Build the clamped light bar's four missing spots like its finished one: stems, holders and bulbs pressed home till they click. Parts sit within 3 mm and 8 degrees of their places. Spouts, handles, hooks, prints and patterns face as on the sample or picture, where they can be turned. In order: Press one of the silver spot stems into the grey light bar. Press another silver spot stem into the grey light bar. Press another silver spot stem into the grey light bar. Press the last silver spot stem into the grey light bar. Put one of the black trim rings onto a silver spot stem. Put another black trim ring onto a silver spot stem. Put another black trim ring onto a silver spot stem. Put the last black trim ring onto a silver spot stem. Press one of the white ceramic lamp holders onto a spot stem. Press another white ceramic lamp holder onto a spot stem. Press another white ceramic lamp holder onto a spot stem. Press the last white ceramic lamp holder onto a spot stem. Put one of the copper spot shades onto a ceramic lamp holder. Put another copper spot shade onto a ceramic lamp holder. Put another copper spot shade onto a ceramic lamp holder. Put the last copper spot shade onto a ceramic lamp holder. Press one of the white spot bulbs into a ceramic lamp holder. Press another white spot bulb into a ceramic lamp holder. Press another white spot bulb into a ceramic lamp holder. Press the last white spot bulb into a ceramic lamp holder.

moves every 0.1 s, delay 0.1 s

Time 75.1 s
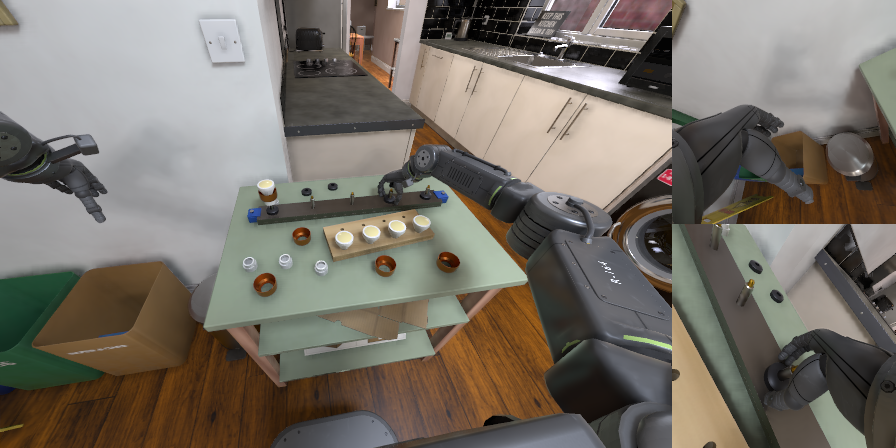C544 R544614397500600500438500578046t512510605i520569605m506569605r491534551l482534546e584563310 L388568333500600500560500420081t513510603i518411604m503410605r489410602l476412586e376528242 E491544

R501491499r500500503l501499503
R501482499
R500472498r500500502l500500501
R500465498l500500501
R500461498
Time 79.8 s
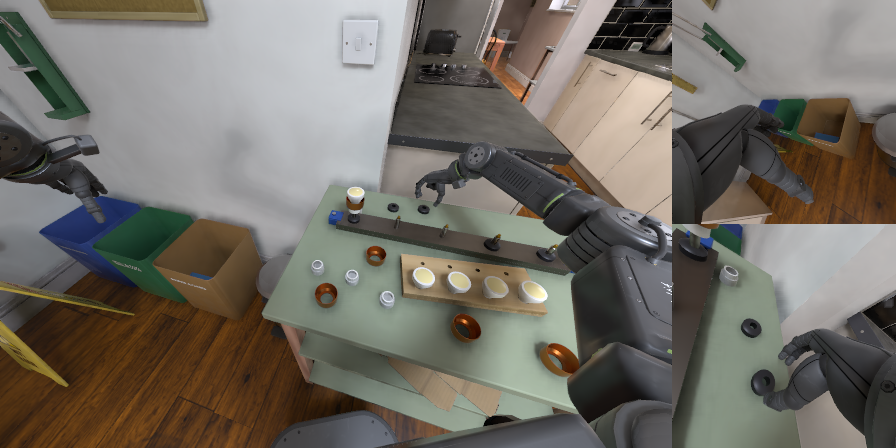C544 R573611390500600500438500578047t512509604i520569605m506569605r491534555l482533550e600563300 L388568333500600500560500420081t513510603i518411604m503410605r489410602l476412586e375528242 E491544

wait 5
R499498499
hold
hold
hold
R501510499t500501500
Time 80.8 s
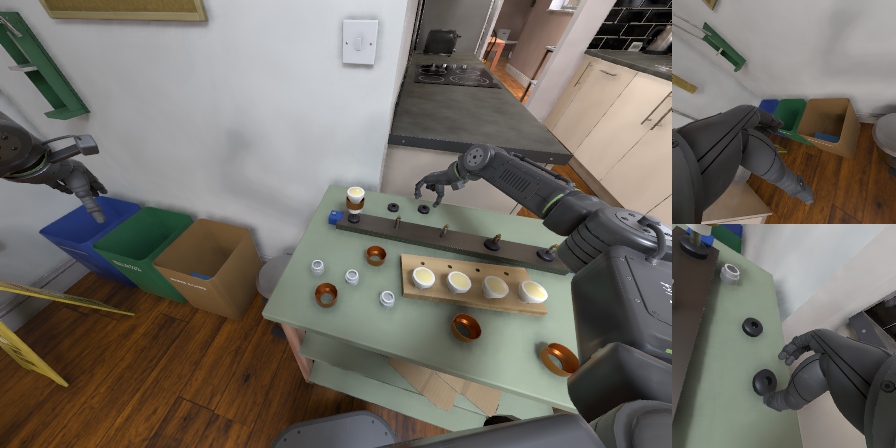C544 R573611390500600500438500578047t512509604i520569605m506569605r491534555l482533550e600563300 L388568333500600500560500420081t513510603i518411604m503410605r489410602l476412586e375528242 E491544

R501519499500499500500t500506500i500497500m499498500l500500499
R501525499t500502500i500498500l500499500
R500522499t500504500i500497500m500497500l500500499
R500514499t500499500i499500500m500499500l501500500
Ri500501500m500501500
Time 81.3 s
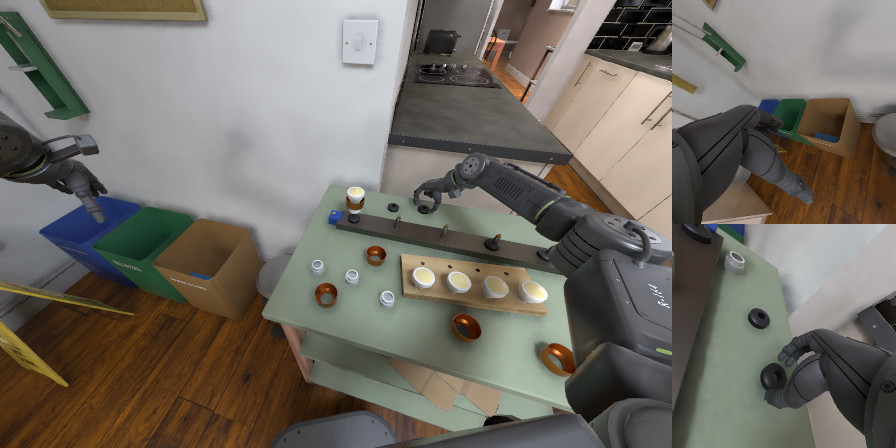C544 R573619390500600500437500578041t513513605i520566605m505567605r491534555l482533550e598566300 L388568333500600500560500420081t513510603i518411604m503410605r489410602l476412586e375528242 E491544

Ri500501500m500501500l500500501
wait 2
Rt500505500i500495500m500495500
hold
Rt500505500i500495500m500495500
Rt500504500i500495500m500495500
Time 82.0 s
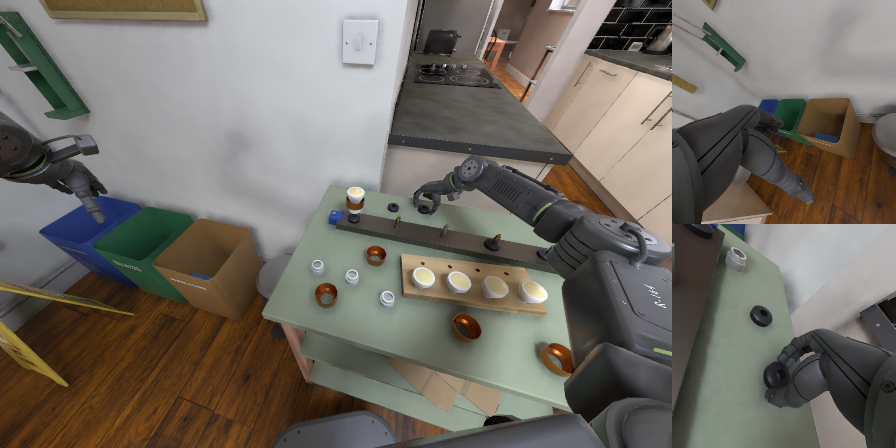C544 R573620390500600500437500578036t513515605i520564605m505564605r491534555l482533550e598566300 L388568333500600500560500420081t513510603i518411604m503410605r489410602l476412586e375528242 E491544

Rt500504500i500495500m500495500
Rt500499500i500499500m500498500
Rt500505499i500499499l501500499
Rt501510498i499497499m500498499r500500498l501500498
Rt501514497i499495499m500496498
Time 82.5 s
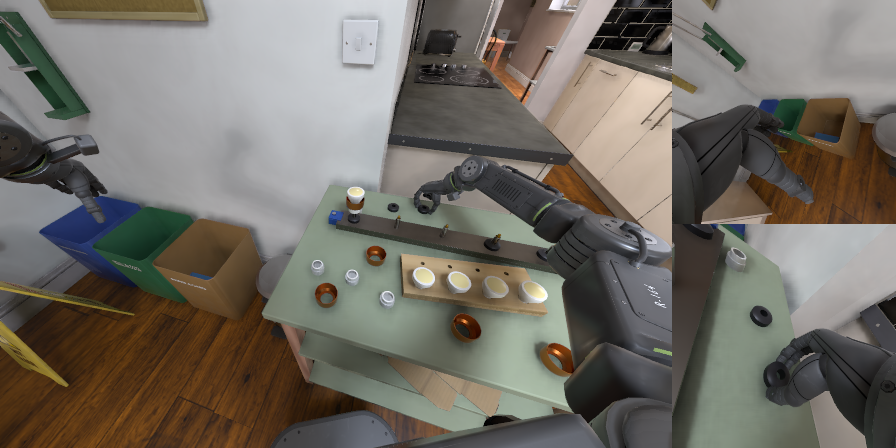C544 R573620390500600500437500578031t512517605i520561605m505561606r491534555l482533550e598566300 L388568333500600500560500420081t513510603i518411604m503410605r489410602l476412586e375528242 E491544

Rm500495498r500500498l501500498
R500496499i500493499m500494498r500500498l501500498
R500491499r500500498
R500481497i499493499r500500498l500500498
R500471493500498500500r500500498l500500498
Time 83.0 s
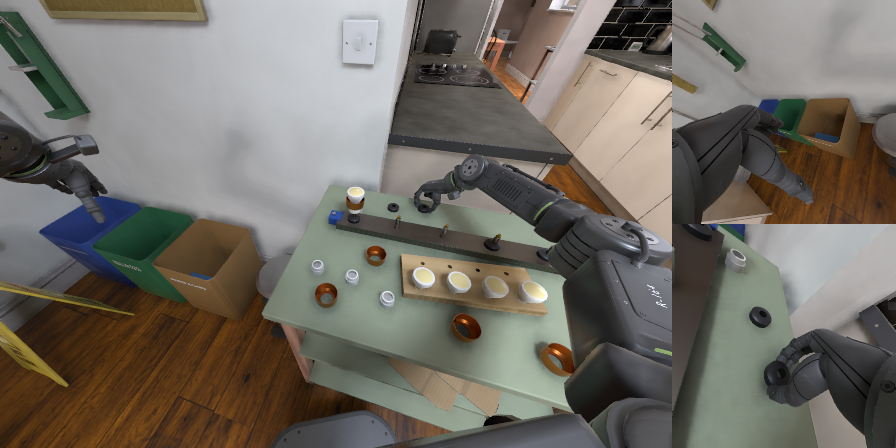C544 R573619390500600500437500578029t513518604i520560605m505560605r492534552l483533547e598566300 L388568333500600500560500420081t513510603i518411604m503410605r489410602l476412586e375528242 E491544

R501461485500494501500
R502455473500488501500r500500498l500500498
R503456462500483500500e525484478
R503463453500480500500e528486472
R503473448500478500500r500501498l500501499e527489471
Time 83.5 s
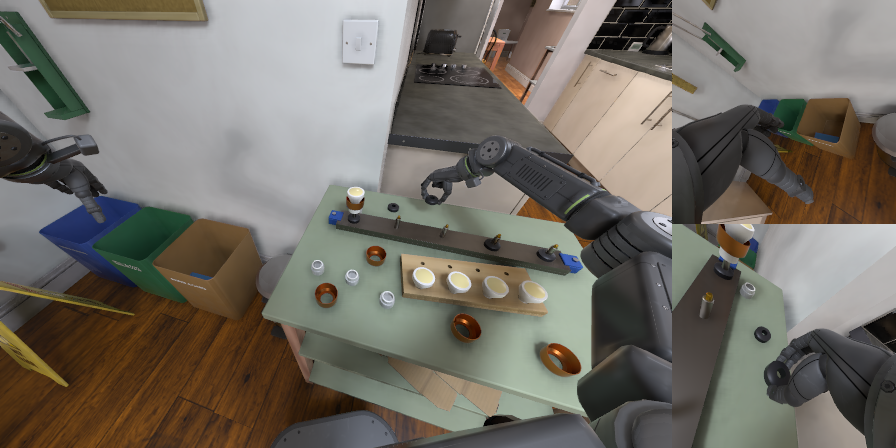C544 R573603382500600500428500569029t513518604i520561605m505560605r492534549l482533544e605561295 L388568333500600500560500420081t513510603i518411604m503410605r489410602l476412586e375528242 E491544

R503484446499477501500e525492470
R503492449499477501500e521497471
R503499454499479501500e517500475
R502505463499483500500e512502481
R501509472499488500500e508502487
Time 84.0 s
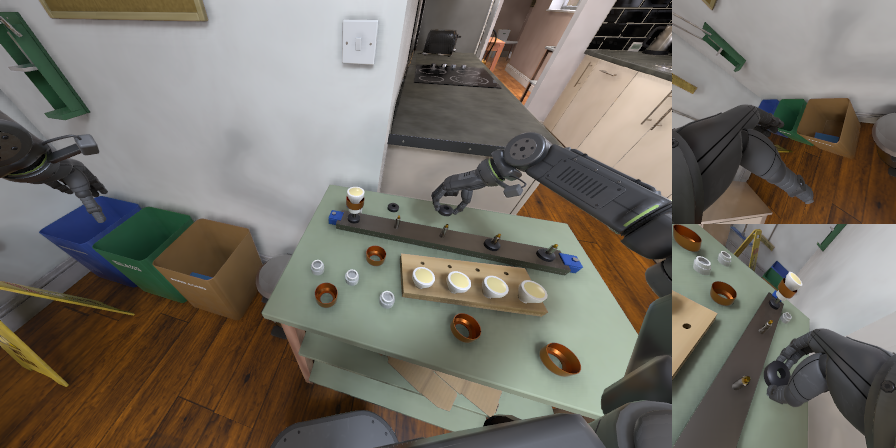C544 R574598362500600501411499545029t513518604i520561605m505560605r492535548l482534543e615558283 L388567334500600500560500420081t513510603i518411604m503410605r489410602l476412586e375528243 E491544

R501510482499492500500e505501491
R501507490
hold
hold
hold
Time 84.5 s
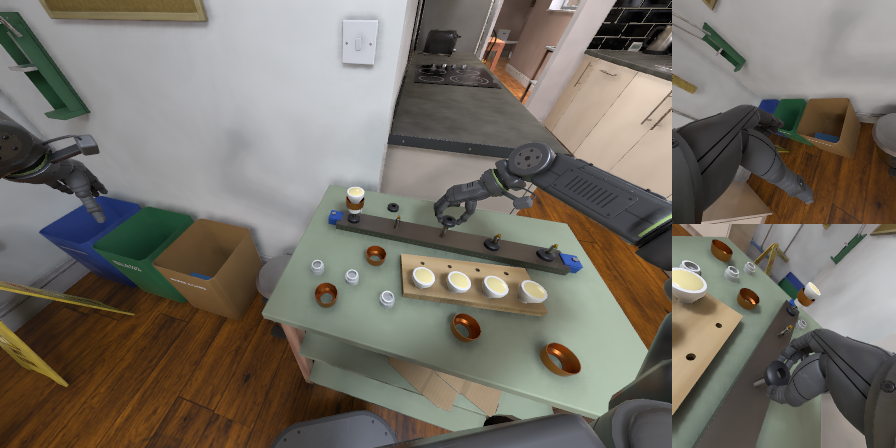C544 R575601356500600500407500536029t513518604i520561605m505560605r492535548l482534543e617558279 L388568334500600500560500420081t513510603i518411604m503410605r489410602l476412586e375528243 E491544

hold
R500500499500500501500
R500501499499500502500
R501503498
R501505498499500502500
R500506499
R500507499
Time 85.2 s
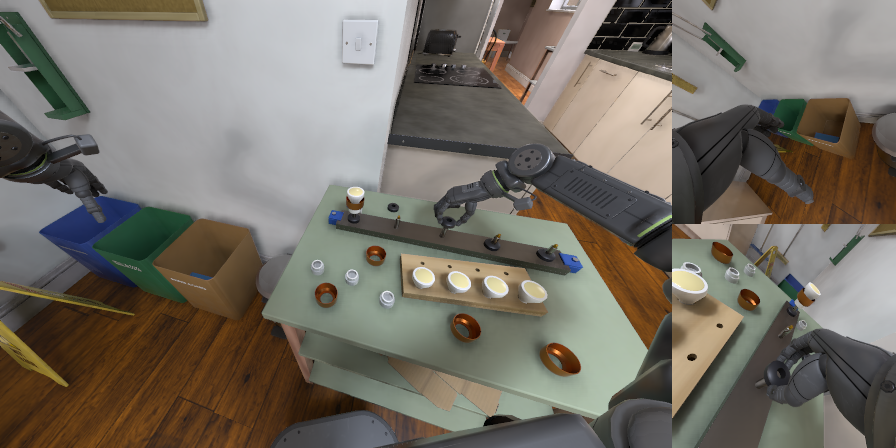C544 R575602356498600499407499536029t513518604i520561605m505560605r492535548l482534543e617558279 L388567334500600500560500420081t513510603i518411604m503410605r489410602l476412586e375528243 E491544

R500507499
R500507499
R500507499
R500507499
R500507499
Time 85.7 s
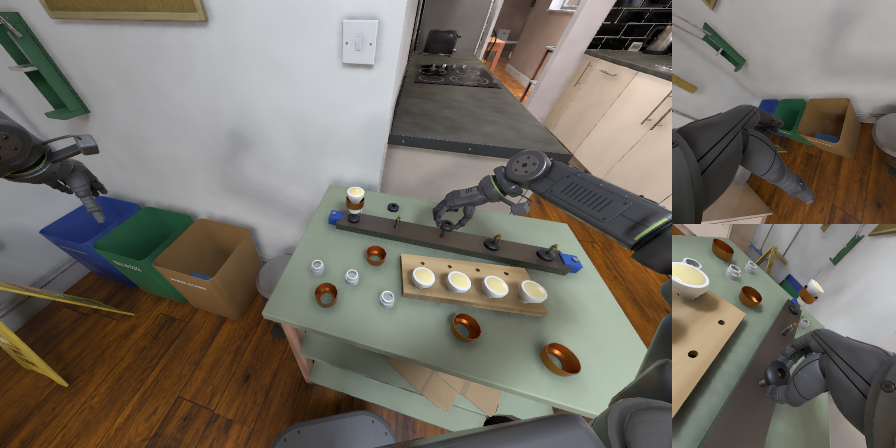C544 R575605356497600499407498536029t513518604i520561605m505560605r492535548l482534543e617559279 L388567334500600500560500420081t513510603i518411604m503410605r489410602l476412586e375528243 E491544

R500506499
R500506499
R500507499
R500507499
R500507499
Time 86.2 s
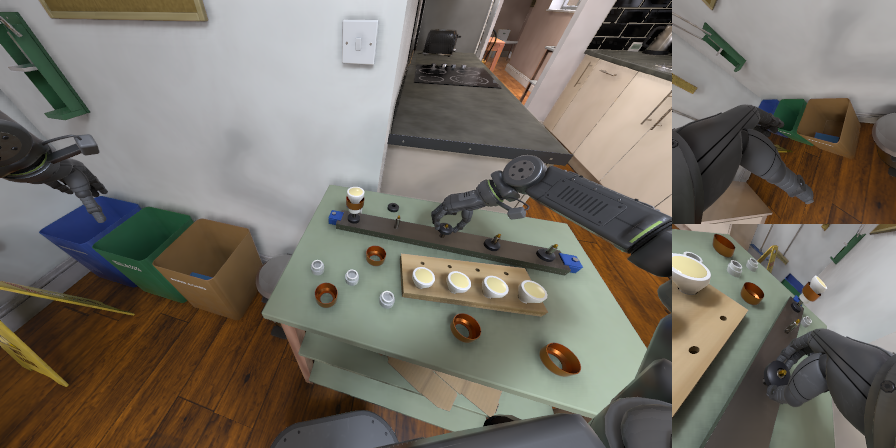C544 R575608356497600499407498536029t513518604i520561605m505560605r492535548l482534543e617560279 L388567334500600500560500420081t513510603i518411604m503410605r489410602l476412586e375528243 E491544

R500506499
R499507499
R499507499
R500507499
R500507499
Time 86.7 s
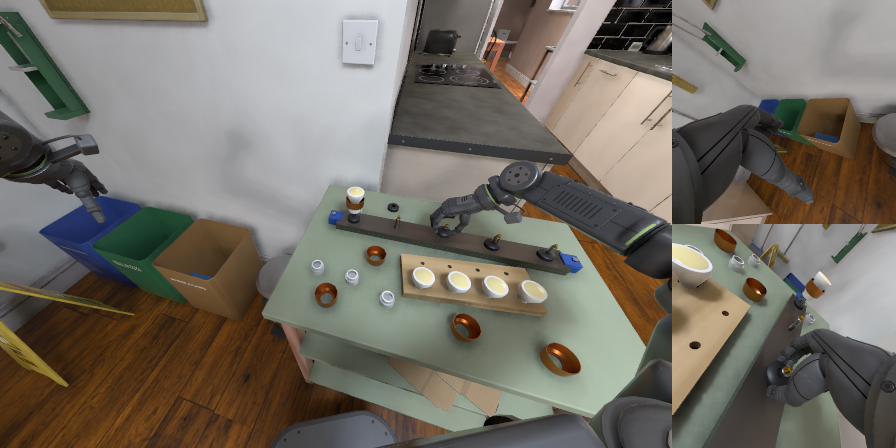C544 R575611356497600499407498536029t513518604i520560605m505560605r492535548l482534543e617561279 L388567334500600500560500420081t513510603i518411604m503410605r489410602l476412586e375528243 E491544

R500507499
R500506499
R500505499
hold
hold
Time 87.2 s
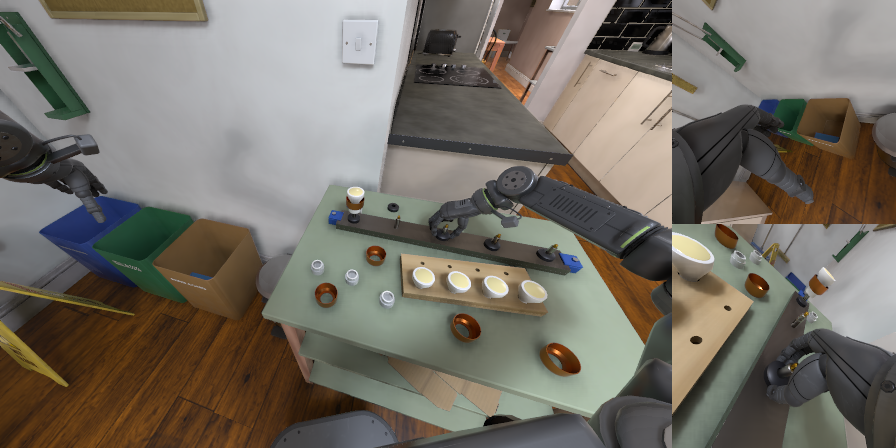C544 R575614356497600499407498536029t513518604i520560605m505560605r492535548l482534543e617562280 L388567334500600500560500420081t513510603i518411604m503410605r489410602l476412586e375528243 E491544

hold
Rt501511498r500501500l500501500
R500500499t500505499i500497499m500497499
Rt500499500i500501500m500501500r500499500l500499500
R500499499r500499500l500499500
Rt500499500i500502500m500502500
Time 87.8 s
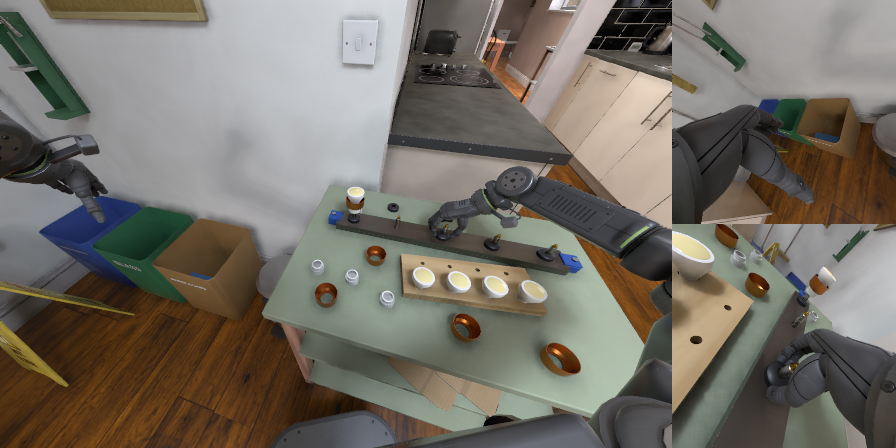C544 R575614356497600499407498536032t512517604i520561605m505561605r492534548l482534543e617562280 L388568334500600500560500420081t513510603i518411604m503410605r489410602l476412586e375528243 E491544

Rt500498500i500502500m500502500
Rt500497500i500503500m500503500
Rt500492500i500507500m500506500r500500502l501499502
Rt500494500i500506500r500501504l501499504
Rm500504500r500500504
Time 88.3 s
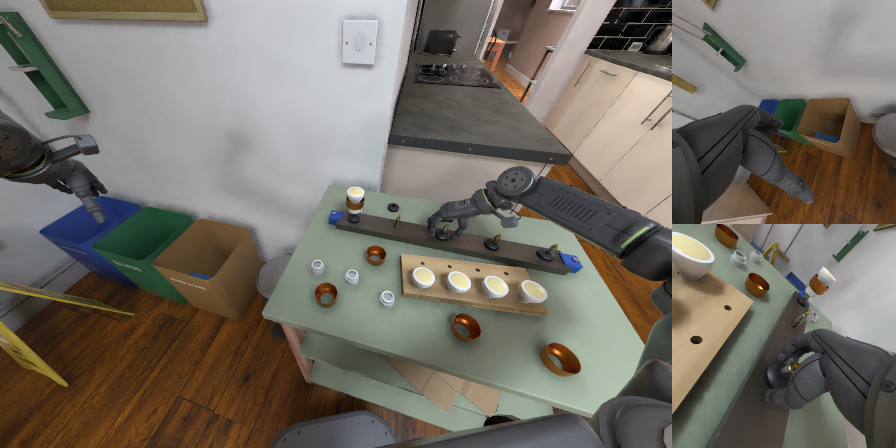C544 R575614356497600499407498536043t512512604i520567605m505566605r492534549l482533544e617562280 L388567334500600500560500420081t513510603i518411604m503410605r489410602l476412586e375528243 E491544

hold
R500495499r500500502l500500501
R500487499l500500501
R499474501r500500502l500500501
R497462504500501500500l500500501
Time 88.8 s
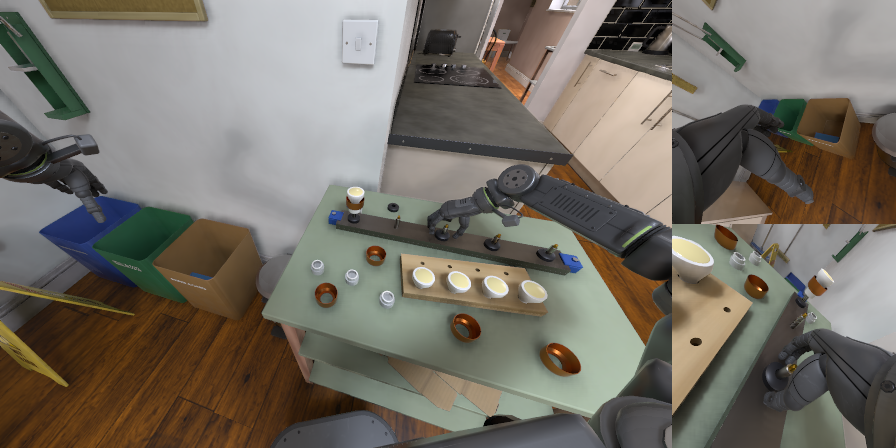C544 R575612356497600499407498536047t512509604i520569605m505569605r492534553l482533548e617562279 L388567334500600500560500420081t513510603i518411604m503410605r489410602l476412586e375528243 E491544

R488460515500505499500r500500502l500500502
R476468531500509499500
R464480546500513499500e472496539
R458492556501516499500
R455501559501517499500r500499500
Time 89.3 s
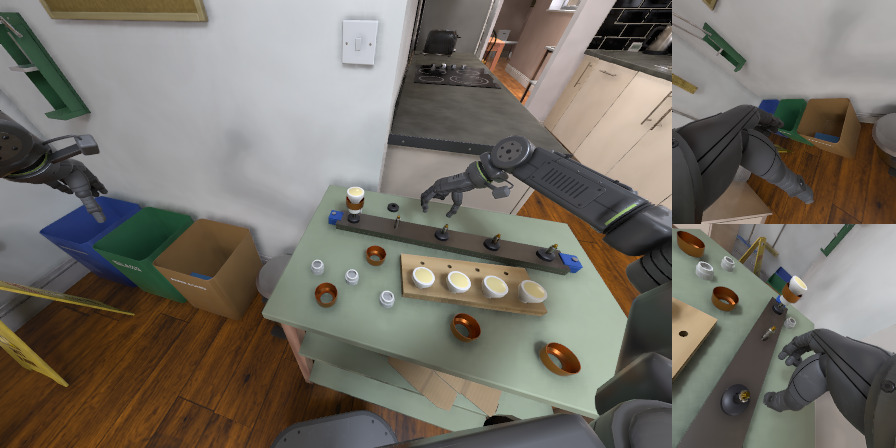C544 R567600367498600498411499545047t512509604i520569605m505569605r492534555l482533550e613560286 L388567334500600500560500420081t513510603i518411604m503410605r489410602l476412586e375528243 E491544

R455509559501517499500
R459516553501515499500
R465523545502513499500
R475526533502510499500
R484526521
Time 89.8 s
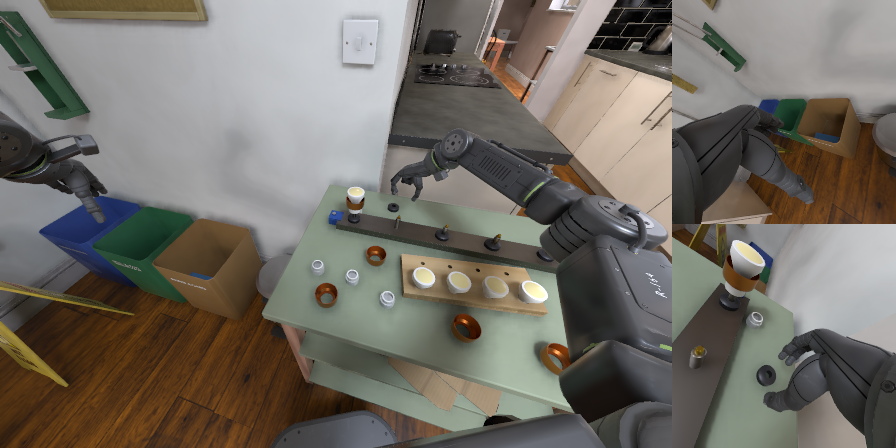C544 R551605388499600499422500563047t512509604i520569605m505569605r492533555l482533550e595561304 L388568333500600500560500420081t513510603i518411604m503410605r489410602l476412586e376528242 E491544

R492521511501504499500
R497513504
hold
hold
hold
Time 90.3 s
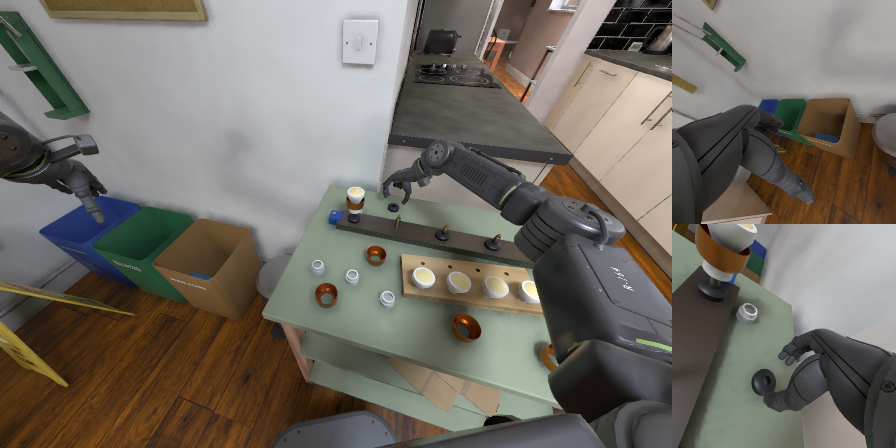C544 R548612393500600500425500567047t512509604i520569605m505569605r492533555l482533550e588564308 L388568333500600500560500420081t513510603i518411604m503410605r489410602l476412586e375528242 E491544

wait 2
R500510499t500502500i500498500m500498500
R500519498t501505500
R500524498t500502500e496508500
R501521498
R501514499
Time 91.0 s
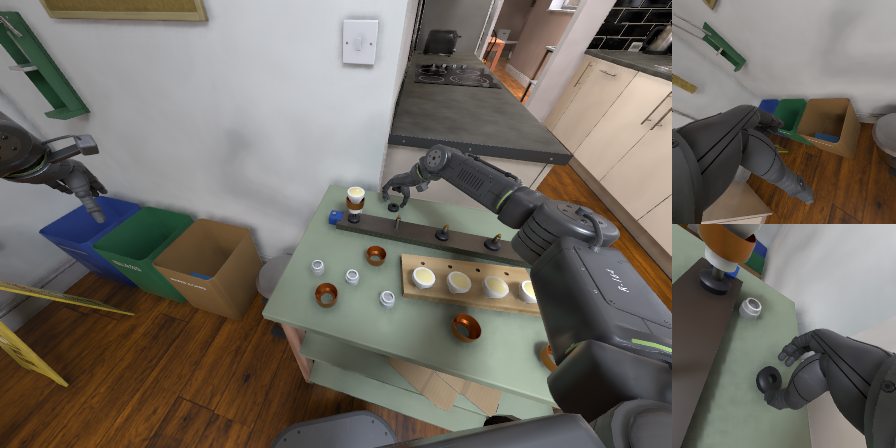C544 R548616393500600500425500566042t513512604i520568605m505567605r492533555l482533550e587566308 L388568333500600500560500420081t513510603i518411604m503410605r489410602l476412586e376528242 E491544

hold
hold
hold
hold
Rt500504500i500495500m500495500
hold
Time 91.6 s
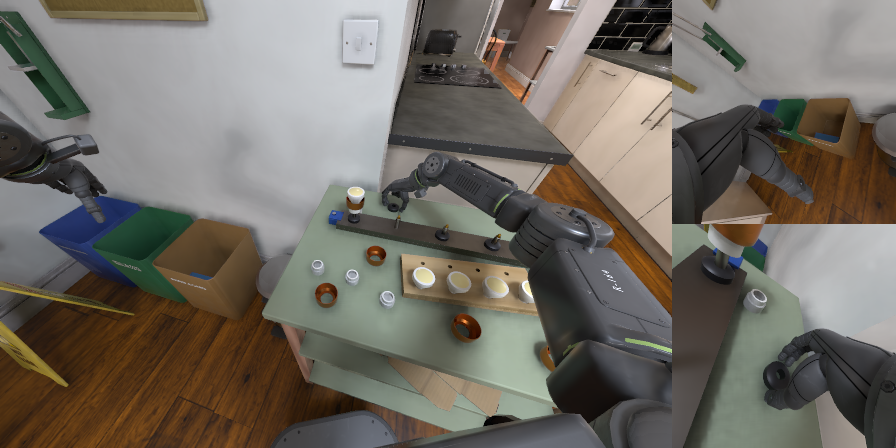C544 R548620393500600500425500567043t513512604i520567605m505567605r492533555l482533550e587567308 L388568333500600500560500420081t513510603i518411604m503410605r489410602l476412586e376528242 E491544

Rt500504500i500495500m500495500
Rt500504500i500495500m500495500
Ri500495500m500495500
Rt500501500i500495500m500495500
Rt500502500i500499500m500499500
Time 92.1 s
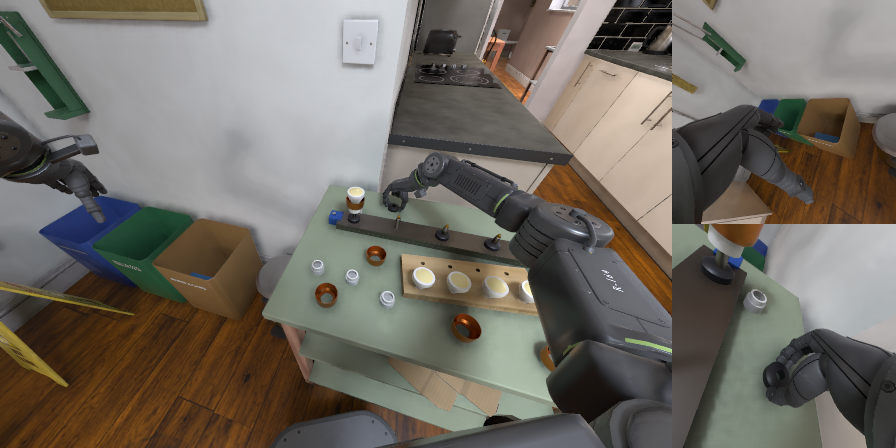C544 R548620393500600500425500567031t513516604i520560606m505560605r492533555l482533550e587567308 L388568333500600500560500420081t513510603i518411604m503410605r489410602l476412586e376528242 E491544

Rt501508499i499498499m500499499r500500499l500500499
Rt501513498i499496499m500497499r500500497l501500498
Ri499495499m500496499
R500496499t501512498i499493499m500493498l501501498
R500491499r500500498l501500498
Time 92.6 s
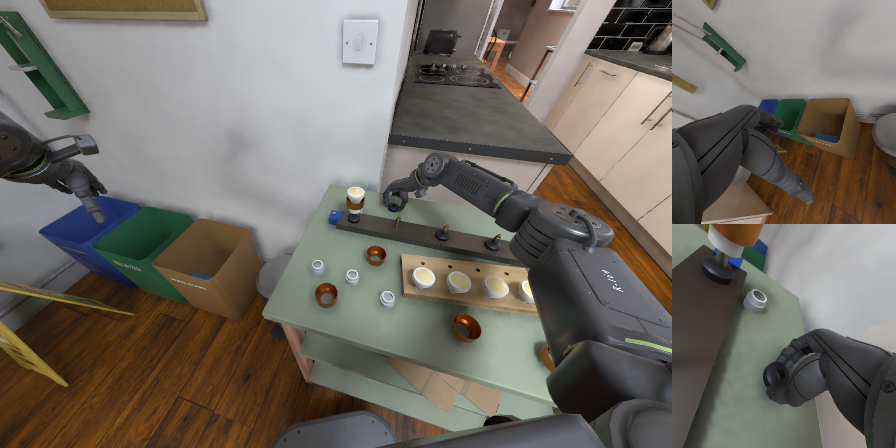C544 R548620393500600500425500567030t513518604i520560605m505560605r492533553l483533548e587567308 L388568333500600500560500420081t513510603i518411604m503410605r489410602l476412586e376528242 E491544

R500481497501499500500r500500498l500500498
R500471494501498500500r500500498l500500498
R499461485500495500500
R497455474500491500500t500513497r500500498l500500498
R495456461500486500500
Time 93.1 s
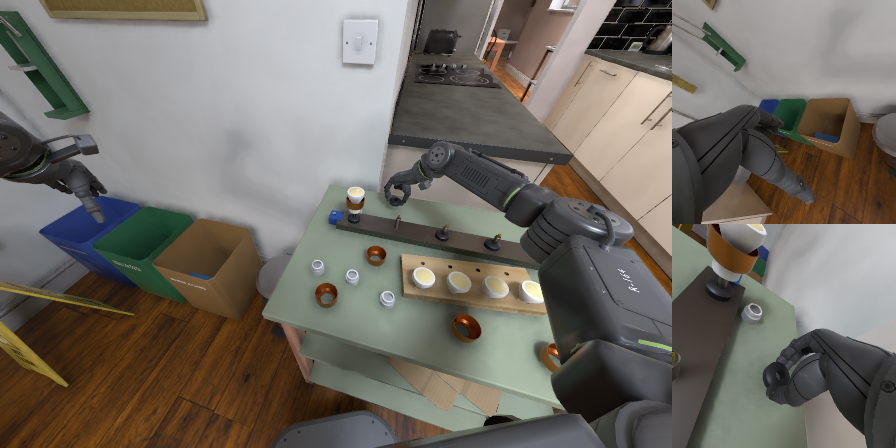C544 R548610390500600501423500564029t513517605i520560606m506559605r492533550l482533545e590564307 L388568333500600500560500420081t513510603i518411604m503410605r489410602l476412586e376528242 E491544

R494463450500482500500
R493475446499480500500r499501499l500501499e529491478
R494487448499481500500e524495481
R494498457499484501500e519499483
R496507468499488501500
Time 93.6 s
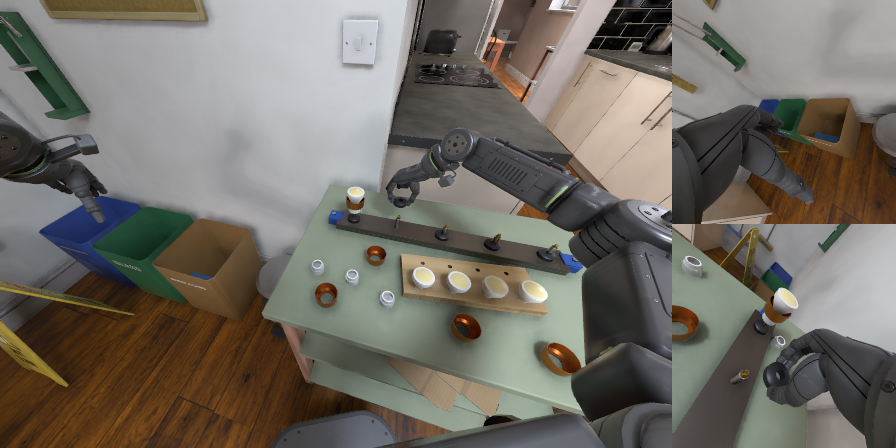C544 R545599372501600501410500544029t512517604i520560606m506559605r491534548l482534543e601559299 L388567333500600500560500420081t513510603i518411604m503410605r489410602l476412586e375528243 E491544

R497509479r500501499l500501499
R499507489499496500500
hold
hold
hold
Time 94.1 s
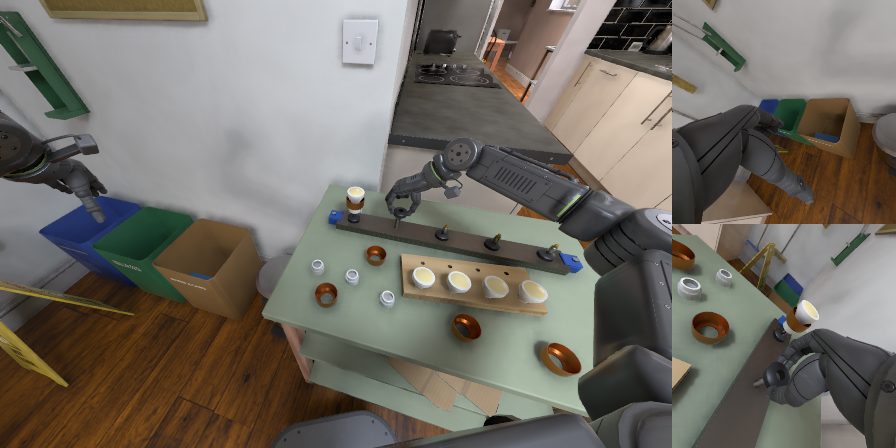C544 R544601365500600500407500536029t512517604i520560606m506559605r492535547l482535543e605560295 L388567333500600500560500420081t513510603i518411604m503410605r489410602l476412586e376528243 E491544

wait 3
R499500499499500501500
R499502498499500502500
R499504498499500502500
R500506499
R500506499
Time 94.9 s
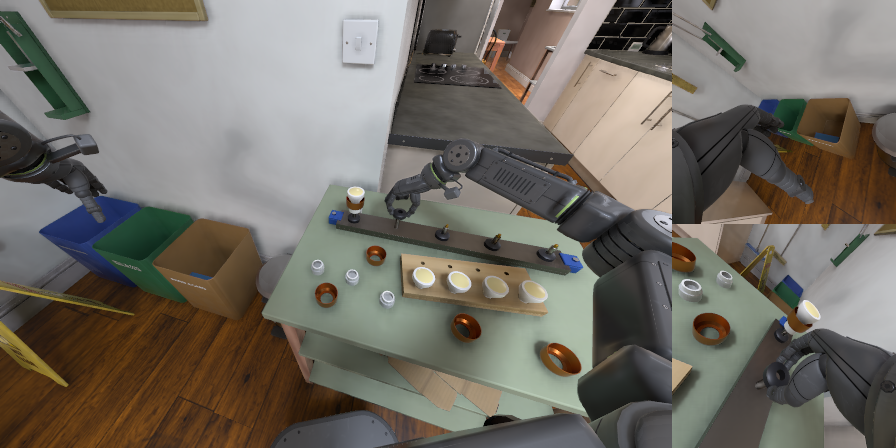C544 R544602365498600499407499536029t512517604i520560606m506559605r492535547l482535543e605560296 L388567333500600500560500420081t513510603i518411604m503410605r489410602l476412586e376528242 E491544

R500506499
R500507499
R500507499
R500507499
R500506499
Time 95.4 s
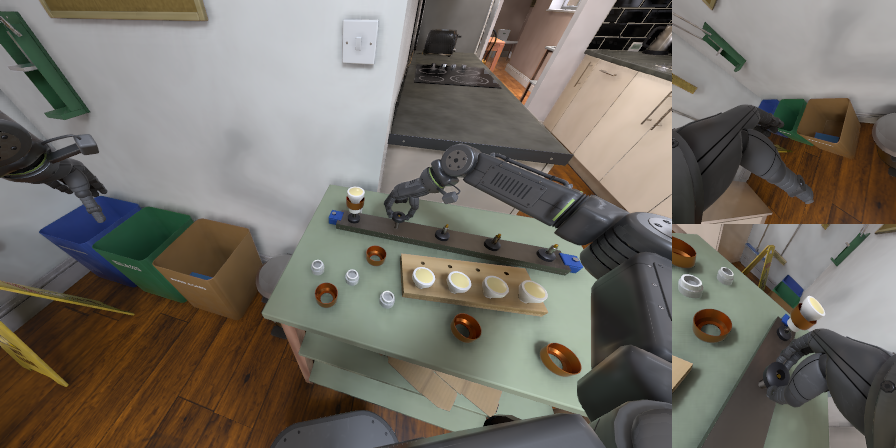C544 R544605365498600499407499536029t512517604i520560606m506559605r492535547l482535543e605561295 L388567333500600500560500420081t513510603i518411604m503410605r489410602l476412586e376528243 E491544

R500507499
R500507499t502512497i500494498m499494498r500501499
R500507499
R500507499
R500507499
